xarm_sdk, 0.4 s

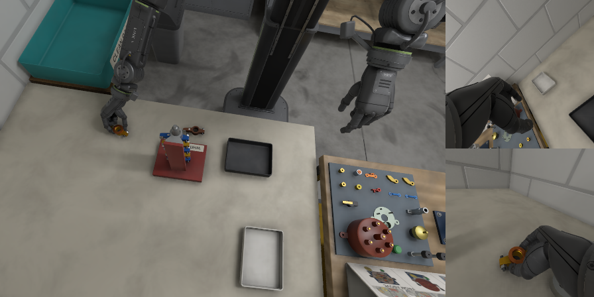R 489 -587 15, 44 23 -87, 47 -88 0, 13, tips 12 21 104, 13 57 105, 5 37 59, -8 34 53, -17 33 48. L 543 0 360, 0 0 -100, -100 0 0, 26, tips 12 -13 105, 13 -65 105, 5 -37 62, -9 -34 56, -18 -33 50. Base. Camera 823 -266 748, -40 5 -91, -11 99 11
right.set_servo_cartesian([489.1, -587.0, 14.7, 179.9, -29.9, 28.2])
right.set_gripper_position(137)
right.move_thumb(12.5, 21.3, 104.2)
right.move_index(12.8, 57.0, 105.0)
right.move_middle(5.3, 36.9, 59.3)
right.move_ring(-8.1, 34.0, 53.0)
right.move_little(-17.5, 32.8, 48.0)
left.set_servo_cartesian([543.4, 0.5, 359.7, -180.0, 0.0, -89.7])
left.set_gripper_position(269)
left.move_thumb(12.2, -12.9, 104.5)
left.move_index(12.9, -65.3, 105.2)
left.move_middle(5.2, -36.8, 62.3)
left.move_ring(-8.5, -34.0, 55.6)
left.move_little(-18.0, -33.0, 49.8)
base.move(0.0, 0.0, 0.0)

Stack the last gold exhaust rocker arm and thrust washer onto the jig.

right.set_servo_cartesian([490.2, -580.8, 57.2, 179.9, -29.9, 28.4])
right.set_gripper_position(0)
right.move_thumb(14.4, 35.2, 100.1)
right.move_index(14.6, 43.2, 100.9)
right.move_middle(5.2, 36.9, 56.7)
right.move_ring(-8.1, 34.0, 51.0)
right.move_little(-17.2, 32.9, 45.1)
left.set_servo_cartesian([543.4, 0.6, 359.8, -180.0, 0.0, -89.7])
left.move_index(12.9, -65.4, 105.2)
left.move_middle(5.2, -36.8, 61.6)
left.move_ring(-8.6, -33.8, 54.9)
left.move_little(-17.7, -33.1, 49.8)
